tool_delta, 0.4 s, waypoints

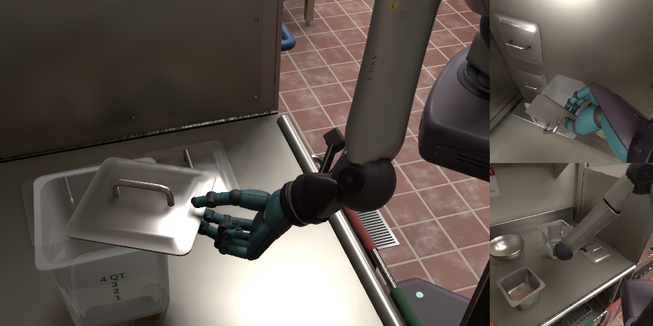R -58 601 559, -98 0 20, 0 100 0, 12, tips 15 32 124, 24 60 126, 6 60 125, -10 40 66, -21 40 59. Camera 784, 0 68 74, 100 0 0

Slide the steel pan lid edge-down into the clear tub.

R500500503500500500488t500506500i500492500m500492500r500500500l500500500
